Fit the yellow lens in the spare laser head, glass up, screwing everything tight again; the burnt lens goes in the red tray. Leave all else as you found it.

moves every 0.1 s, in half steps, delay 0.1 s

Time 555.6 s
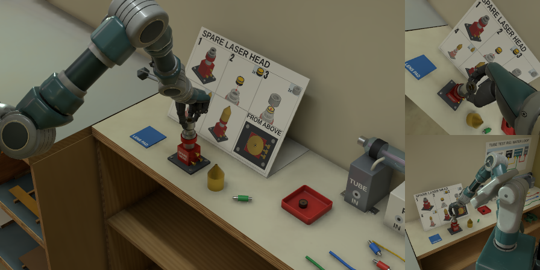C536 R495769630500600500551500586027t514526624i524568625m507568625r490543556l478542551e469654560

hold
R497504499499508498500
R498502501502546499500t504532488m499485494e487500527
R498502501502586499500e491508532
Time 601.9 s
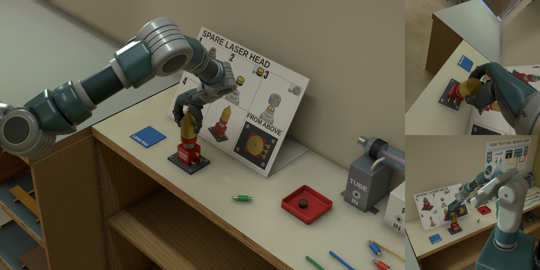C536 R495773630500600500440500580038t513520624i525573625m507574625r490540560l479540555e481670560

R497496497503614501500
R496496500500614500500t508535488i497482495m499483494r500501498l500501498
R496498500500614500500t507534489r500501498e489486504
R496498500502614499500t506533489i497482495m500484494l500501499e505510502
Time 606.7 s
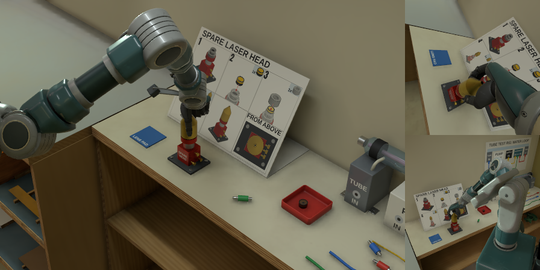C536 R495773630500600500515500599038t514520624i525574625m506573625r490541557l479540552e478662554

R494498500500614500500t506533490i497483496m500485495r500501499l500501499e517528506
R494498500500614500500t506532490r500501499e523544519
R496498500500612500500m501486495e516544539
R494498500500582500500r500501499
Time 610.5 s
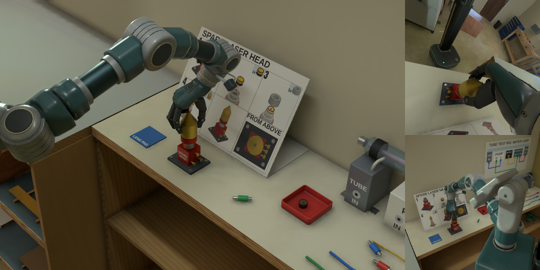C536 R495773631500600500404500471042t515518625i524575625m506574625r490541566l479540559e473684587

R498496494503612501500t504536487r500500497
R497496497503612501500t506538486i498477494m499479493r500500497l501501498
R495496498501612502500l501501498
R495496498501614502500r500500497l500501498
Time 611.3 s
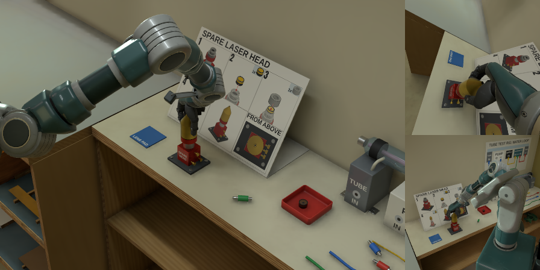C536 R495773630500600500471500596038t514520624i524574625m506573625r490540559l479541553e480666556

R495498498500612500500t506535488i498481495m499483494
R496498500500612500500r500501499e497500510
R496498500502614499500t506534489m500484494r499501499e520528501
R495498498501614502500t506534489i498482495m500485495e520538518
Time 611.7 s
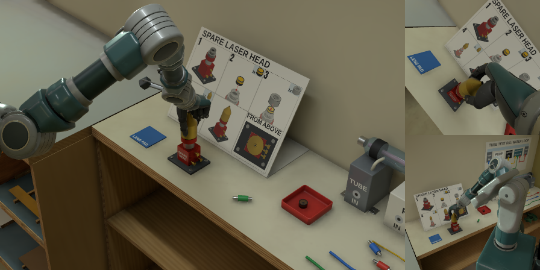C536 R495773630500600500550500587038t514519624i524573625m505572625r490541557l478542551e477662555

R496498500501614502500e512540540
R493498499500588500500t503518496i499491498m500492498e503532544
R493498499499546498500t499500500i500500501m499500500
Rt500499500i500501500m500501500
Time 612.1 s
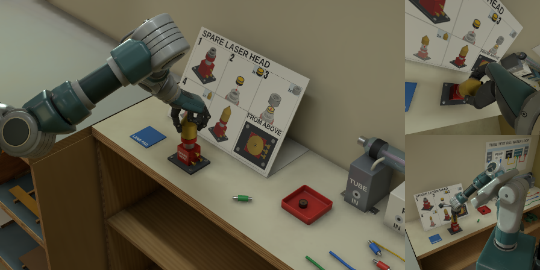C536 R495773630500600500596500529039t514520624i524574625m506573625r490542557l478542551e480669561

R496498500500504500500t500498500i500501500m500501500
R497498499500478500500t501498500i500501500m500501500
R497498499499432498500t501497500i500502500m500501500
R499498496499398498500t501492500i500508500m500508500r500500503l500499501
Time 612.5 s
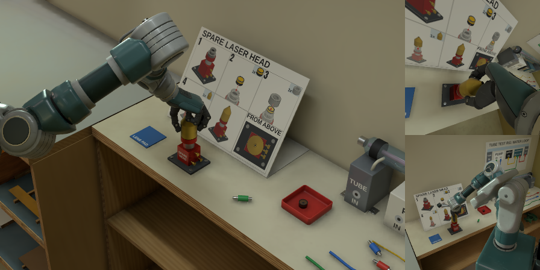C536 R495773630500600500596500528044t514517624i524577626m506576625r490542557l478542551e480669561

R499498496500388500500t501494500i500506499m501509499r500499504l501498505e523508422
R497500499500394500500i500503500m501506500r501497505l500499504
R498500501499408498500t500499500m501500500r500499505l500499503
R498498501501418497500t500501500m500498500r500500504l500500502
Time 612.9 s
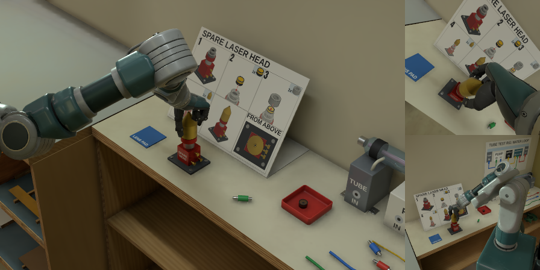C536 R495773630500600499552501585057t515511624i524583625m506584625r490541561l479540555e484669547

R500494504504416499500r500501504e446454586
R499494503504402499500r500500502l500500502e475494566
R496500495498392501500r500500502e513534532
R499502492498388501500l500500502
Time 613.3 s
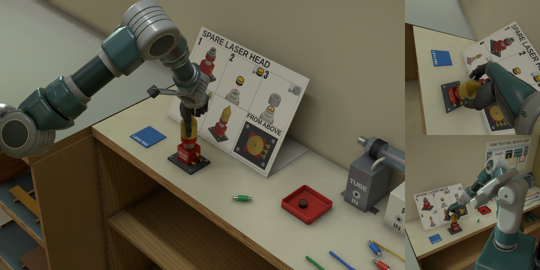C536 R495773631501600501490499600055t515512624i524582626m506582625r490540565l478540557e476661560

R499500492498388501500e532568526
R497498497497386499500l501500501e525574540
R499498498499388498500
R497500499500388500500l501499501
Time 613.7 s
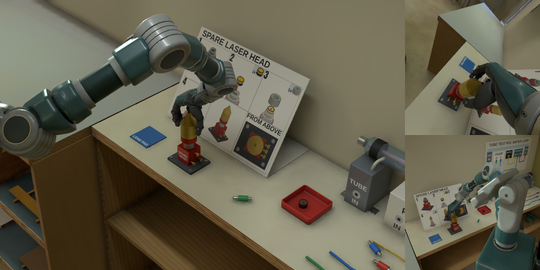C536 R495773630501600500421500561055t515512624i524582626m506582625r490540566l478540559e481673566

R496500500498402501500e493566563
R496498500498426501500
R497498497500446500500
R497498497500454500500e477522546
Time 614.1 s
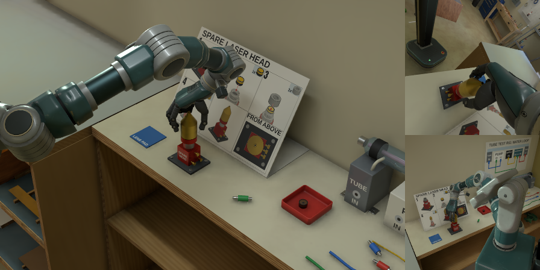C536 R495773630500600500400500496055t515512624i524582626m506582625r490540566l479539560e479684577

R492500497499454498500t500501500i499499499m500499500e457508565
R493498499499468498500t500507500i499493499m500494500e455500559
Rt500512500i500488500m500488500
Rt500512500i500488500m500488500
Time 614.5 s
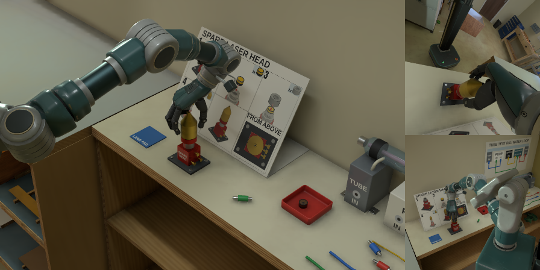C536 R495773630500600500406500466052t515513624i524580625m506581625r490540566l479539560e472685587

R499498496500502500500t500504500i499500500m500500499r500500499l500500499
R499500498500534500500t502518496i499495498m500497498r500500497l500500498e524506473
R499502498500578500500t504533490i498487496m500489495l501500497e553496427
R500500496501604502500t505538487i498482496m499484495r500500497e557480400
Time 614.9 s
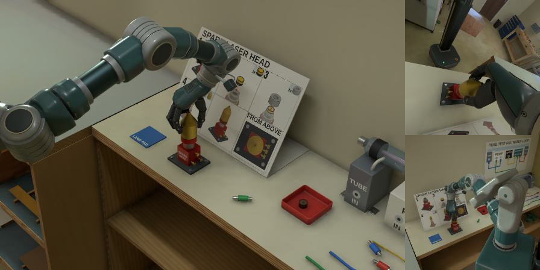C536 R495773631500600500404500473041t514518625i523575625m506575624r490540565l479539559e473684586

R496498495503612501500t505535488i498481496r500500497l501501497
R494498496501614502500t507538486i498477494m499480494r500500497
R495498498501614502500i498476494r500500497l500500498
R495498498501614502500i498477494r500500497l500500498
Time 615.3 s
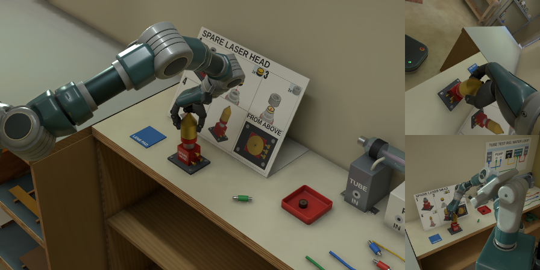C536 R495773630500600500412500548038t513521624i523575625m505574624r490540562l479540555e482677567

R495498498500614500500
R495498498500614500500m500482494r500501497l500501498
R495498498502614499500t506538486i498479494m500483494l500501498
R495498498503614501500t506537487i498480495m500484494
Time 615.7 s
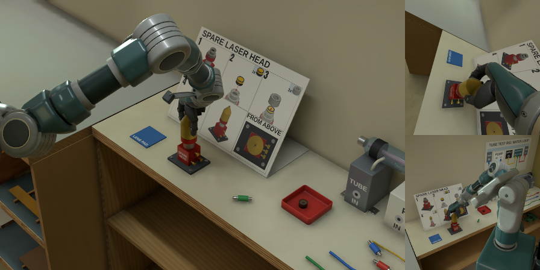C536 R495773630500600499474501597038t514520624i524574625m505573625r490540559l479540553e480666556

R495498498501614502500t507536488m500485495r500501499l500501499e491486499
R496498500500614500500t507535488i498481495l500501499
R494498500500614500500t507534488r499501499e518530508
R494498500500614500500t506534489r499501499e520540522
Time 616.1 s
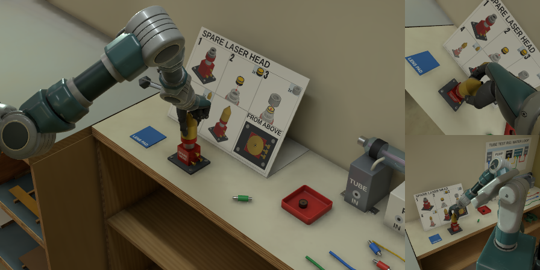C536 R495773630500600500553500585038t514520624i524574625m506573625r490541557l478541551e478662555

R496498500501614502500i498482496e514544540
R493498499500582500500
R494498500500538500500
hold
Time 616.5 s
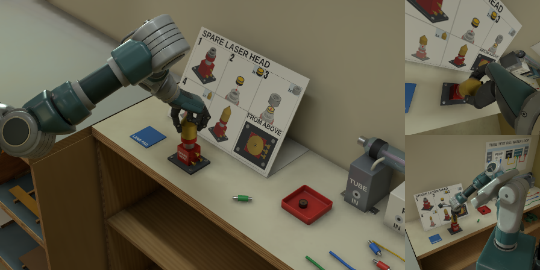C536 R495773630500600500596500527038t514520624i524574625m506573625r490542556l478542551e480669561

hold
R496498500t504522494i499487497m500490497
Rt501505499i500497499m500498499
R496498500500502500500t500499500i500501500m500501500
R496498500500494500500t500499500i500501500m500501500
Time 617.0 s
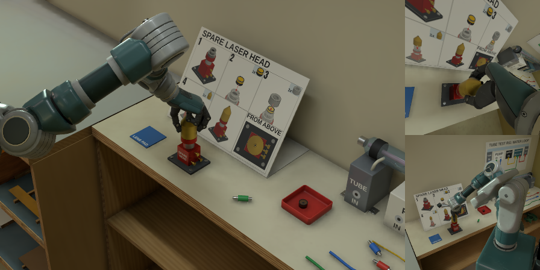C536 R495773630500600499597500523040t514519624i524575625m506574625r490542556l478542551e480669562

R496498500501456497500t500498500i500502500m500501500
R497498499501414497500t500498500i500502500m500502500
R499498496500392500500t500492500i500506500m500506500r500499502l500499501
R499498496500390500500i500506500m501509500r501497503l501497503e513500436
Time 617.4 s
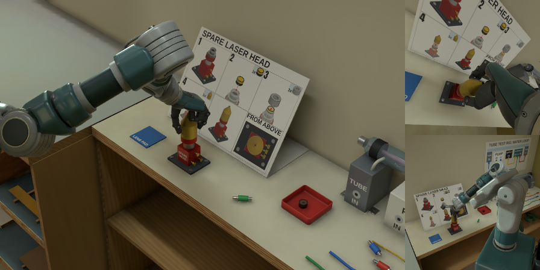C536 R495773630500600499580500559046t514517624i524578625m506577625r490542556l478542551e483670555

R497500499500400500500t501495500i500503500m501506500r500499506l501498505
R498500501501414497500t501499500m501501500
R500496504503420497500t501501500m500498500r500500503l500500502
R501494502504410499500r500500502l500500502e455470582
